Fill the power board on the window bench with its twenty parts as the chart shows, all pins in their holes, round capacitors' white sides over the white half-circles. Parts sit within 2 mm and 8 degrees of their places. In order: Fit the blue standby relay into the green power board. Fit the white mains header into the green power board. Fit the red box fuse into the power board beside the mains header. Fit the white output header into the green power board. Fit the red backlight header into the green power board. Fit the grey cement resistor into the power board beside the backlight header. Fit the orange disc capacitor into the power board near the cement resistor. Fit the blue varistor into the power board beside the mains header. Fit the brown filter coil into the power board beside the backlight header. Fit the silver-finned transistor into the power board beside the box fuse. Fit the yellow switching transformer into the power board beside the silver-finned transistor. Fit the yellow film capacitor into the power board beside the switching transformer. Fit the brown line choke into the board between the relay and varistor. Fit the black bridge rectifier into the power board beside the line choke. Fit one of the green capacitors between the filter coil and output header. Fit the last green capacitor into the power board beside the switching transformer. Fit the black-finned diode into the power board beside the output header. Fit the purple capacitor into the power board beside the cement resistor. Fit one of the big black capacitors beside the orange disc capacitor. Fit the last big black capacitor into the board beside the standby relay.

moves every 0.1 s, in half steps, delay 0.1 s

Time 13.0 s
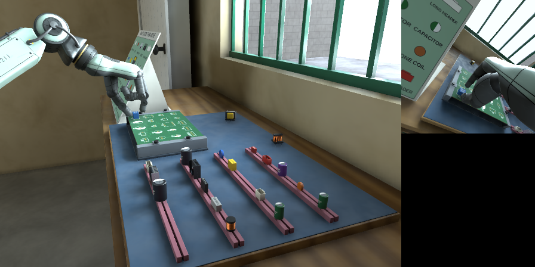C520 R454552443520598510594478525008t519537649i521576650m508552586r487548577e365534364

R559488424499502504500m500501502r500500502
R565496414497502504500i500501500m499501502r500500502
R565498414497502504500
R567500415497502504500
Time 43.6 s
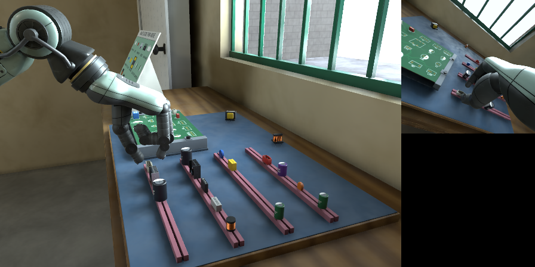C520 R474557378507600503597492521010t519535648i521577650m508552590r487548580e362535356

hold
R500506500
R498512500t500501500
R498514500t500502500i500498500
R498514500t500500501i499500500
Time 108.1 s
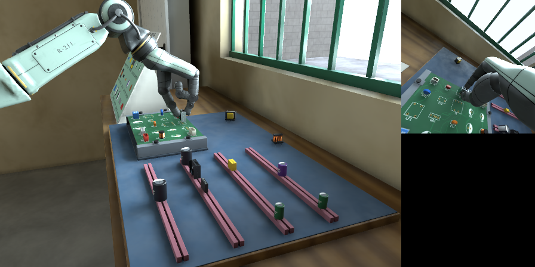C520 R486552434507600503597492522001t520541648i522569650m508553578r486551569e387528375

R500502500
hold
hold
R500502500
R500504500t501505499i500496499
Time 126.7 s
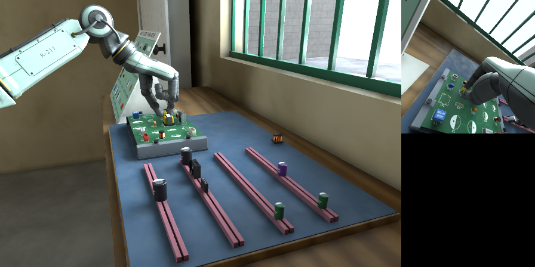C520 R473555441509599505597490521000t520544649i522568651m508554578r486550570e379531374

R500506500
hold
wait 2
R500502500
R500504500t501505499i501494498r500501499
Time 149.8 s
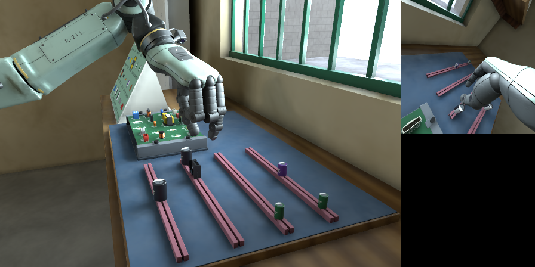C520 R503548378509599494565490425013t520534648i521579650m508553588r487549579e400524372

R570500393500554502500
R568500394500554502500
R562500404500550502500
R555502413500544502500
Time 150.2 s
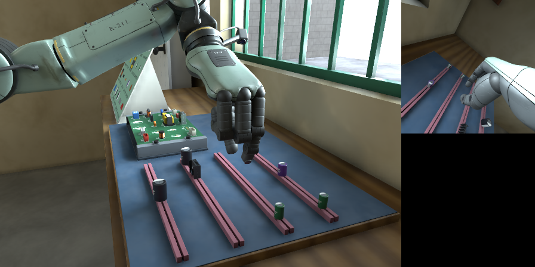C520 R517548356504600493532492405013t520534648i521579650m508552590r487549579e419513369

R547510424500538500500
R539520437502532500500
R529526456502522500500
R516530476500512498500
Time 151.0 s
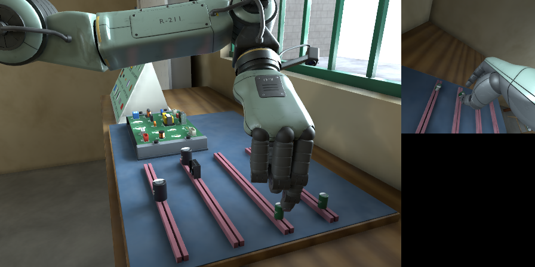C520 R526555341501600493506493400013t520534648i521579650m508552590r487549579e434501365

hold
hold
R498506500500502500500
R496514497t500501500i500499500
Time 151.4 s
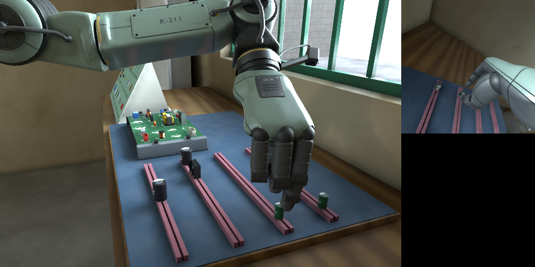C520 R526556341501600493506493400013t520534648i521579650m508552590r487549579e434501365

R498518498t500502500i500497499m500500499
R500520500t500504499i500494498m500500497r500500497
R500516500t500501500i500497500m499500500r500500501
R500510502t500499500i500502500m500500501r500500501
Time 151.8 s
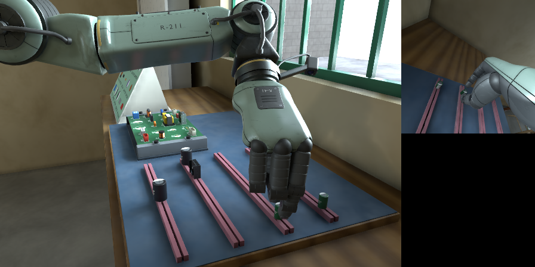C520 R526560340501600493505493400008t520536648i521574649m508552588r487549578e434500365

Rt500502500i500499500m500501500r500500501
R500500500t500499501i500500501m500500501r500500501
Rt500503501i500498501
Rt500503501i500497501m500500501
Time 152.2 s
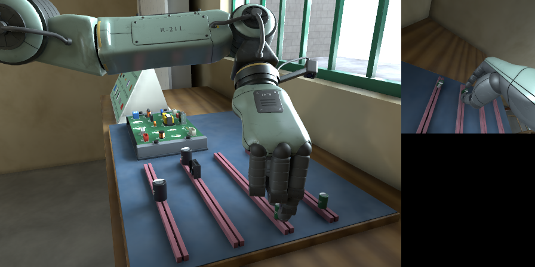C520 R526560341501600493505493400009t520536649i521575650m508552590r487548580e434500365

Rt500505500i501494500
Rt500506500i501494500
Rt500503499i500497499r500500499
Rt500506498i500494498m500500497r500500497
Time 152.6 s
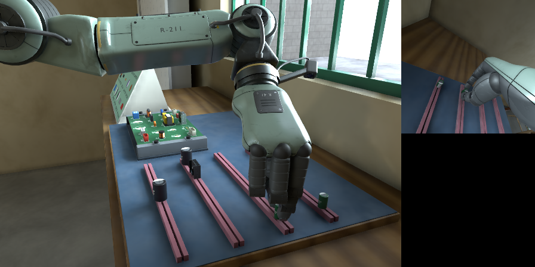C520 R526560341501600493505493400001t520541649i522570651m508553590r487549580e434501365

Rt500507498i501493498m500499496r500500496
hold
Ri501494498m500500496r500500496
Rt501506498m500500496
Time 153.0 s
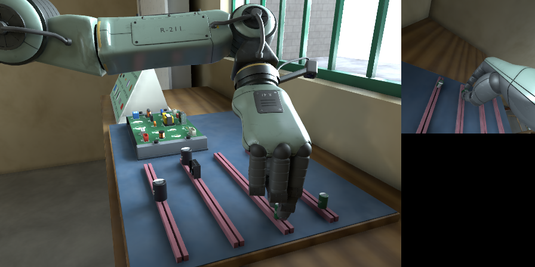C520 R526560341501600493505493400000t519542649i522569650m508552585r487549576e434501365

Rm500500496r500500497
Rm500500496r500501497
hold
R500496500m500501497r500501497
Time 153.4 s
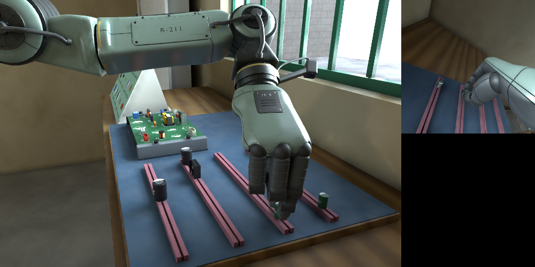C520 R526560341501600493505493400000t520542648i522569650m508552580r487549572e434501365

R497478504500496500500
R495460507500490500500
R489460519500478500500m500500499r500501499
R482470530500464500500
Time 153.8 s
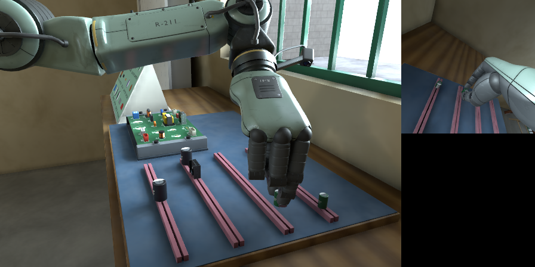C520 R525553343502600494514493401000t520542648i522569650m508553579r487550570e430505365

R479476533498458500500
R476482541498450500500
R471488548500440500500
R466494552500432500500
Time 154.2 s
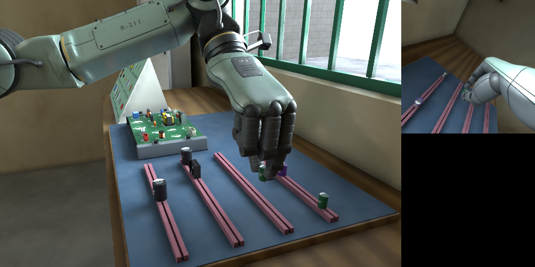C520 R519549351504600494550493414000t520542648i522569650m508553578r487551569e416516365

R466498554500428500500
R466502556500426500500
R466502558500426500500
R466502558502428500500
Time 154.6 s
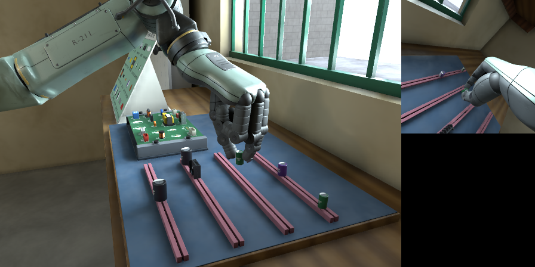C520 R512549364507600496588492453000t520542648i522569650m508553578r487551569e400525363

R468500558502426500500
R468500556502426500500
R466502556502426500500
R468502558502426500500
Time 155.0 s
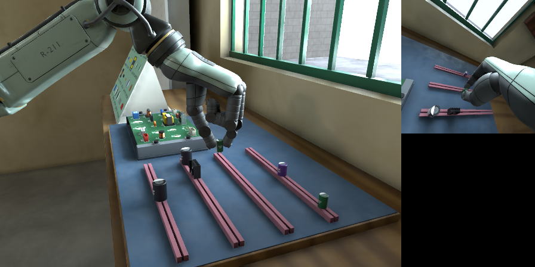C520 R505549376508600500599492506000t520542648i522569650m508553578r487551569e392529360

R468502556504426501500
R468500556504428501500
R468500556504428501500
R468500556502426500500
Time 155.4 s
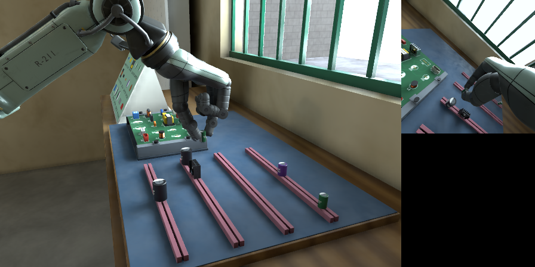C520 R497549389507600504581492558000t520542648i522569650m508553578r487551569e393528358

R468502558502426502500
R469502558502426502500
R468502558504426503500
R468502558504426503500
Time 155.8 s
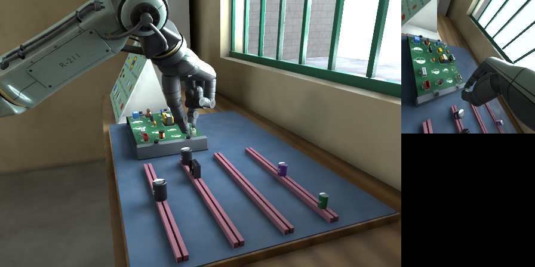C520 R490549401504600507538492592000t520542648i522569650m508553578r487551569e401525360

R470506556502428502500
R478514543502446502500
R489524523502472502500
R495520509502488502500
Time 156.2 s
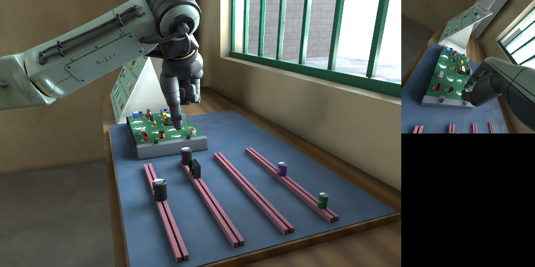C520 R485552410500600508500492600000t520542648i522569650m508553578r487551569e408521363

R498508502
hold
hold
hold
hold
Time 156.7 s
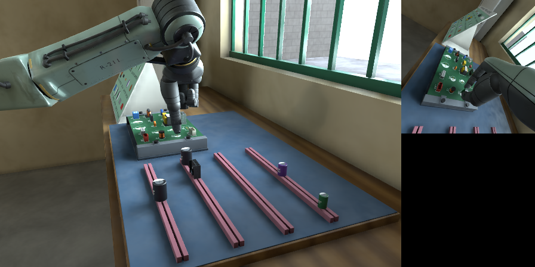C520 R485553411499600509499491600000t520542648i522569650m508553578r487551569e409521363

R500502500
R500506500
R500508500
hold
hold
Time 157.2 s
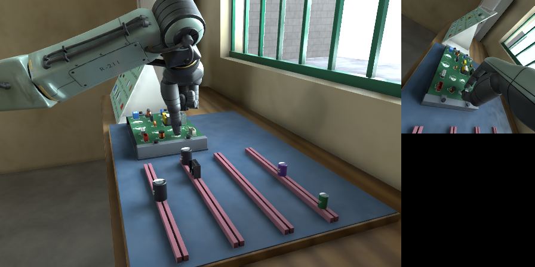C520 R485555411499600509499491600000t520542648i522569650m508553578r487551569e408521363

hold
R500502500
R500504500t501505499i501496499
R500504500t500502500i500499500
Rt500499500i500501500
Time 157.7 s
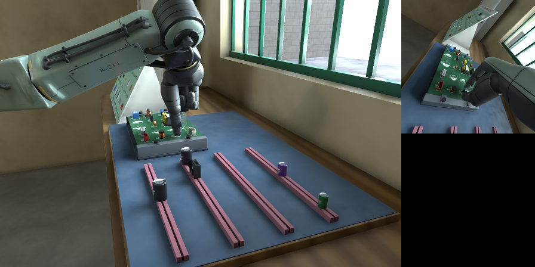C520 R485555411499600509499491600001t520542648i522569650m508553578r487551569e408521363

hold
Rt500499500i500501500
Rt500499500
Rt500497500i499503500
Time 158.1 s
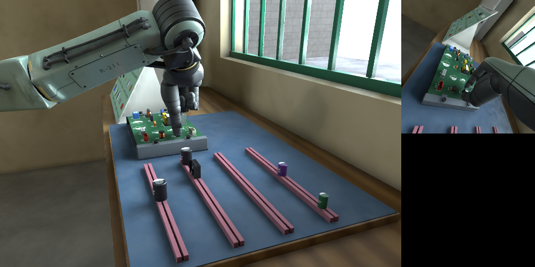C520 R485555411499600509499491600003t519540649i522571650m508553578r487551569e408521363

hold
Ri499503500m500500502r500499502
Ri500502500m500498504r500498506
Rm500497505r500498507
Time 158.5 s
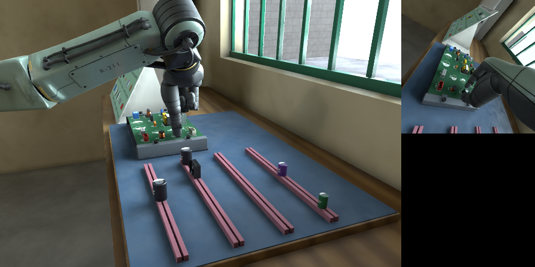C520 R485555411499600509499491600007t519537649i521574650m508553579r487550570e408521363

Ri500501500m500498505r500499507
Rm500500503
Rm500500503r500500503
Rm500500503
